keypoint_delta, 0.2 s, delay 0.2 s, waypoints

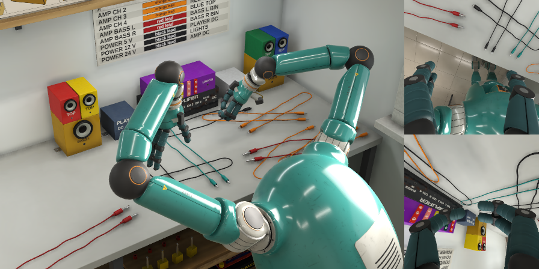R 84 1105 1774, -57 81 14, 0 17 -99, 20, tips 0 -19 129, 12 18 131, -12 18 131. L -70 973 1360, 0 100 0, 59 0 81, 126, tips 0 75 145, 12 -74 147, -12 -74 147. Base. Camera 1231, 1 56 83, 100 -2 0

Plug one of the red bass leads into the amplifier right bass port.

R527481490537528484555527476t500500500i500499500m500499500 L500500500 B500500500
